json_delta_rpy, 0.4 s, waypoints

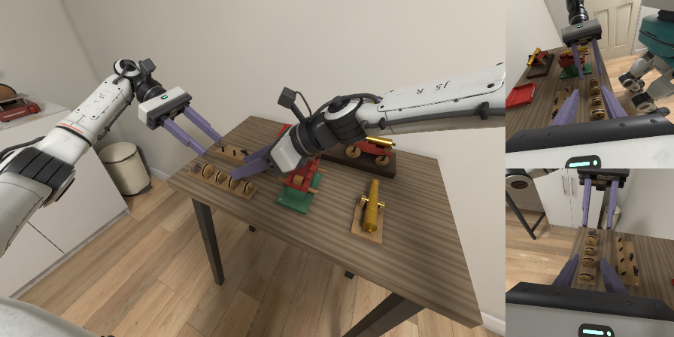R 496 199 82, 6 76 -64, 100 -10 -2, 53. L 513 299 114, -7 -84 -54, -99 12 -6, 53. Base. Head 22 39. Camera 149 32 388, 72 29 -63, 37 -93 0

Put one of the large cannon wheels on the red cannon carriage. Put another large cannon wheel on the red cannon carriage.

{"right": {"position": {"x": -2.5, "y": 14.7, "z": -18.7}, "rotation": {"roll": -3.1, "pitch": -1.2, "yaw": -0.9}}, "left": {"position": {"x": -6.1, "y": 30.2, "z": -52.1}, "rotation": {"roll": 8.7, "pitch": 2.4, "yaw": 0.6}}, "head": {"pan": 0.1, "tilt": 0.0}}
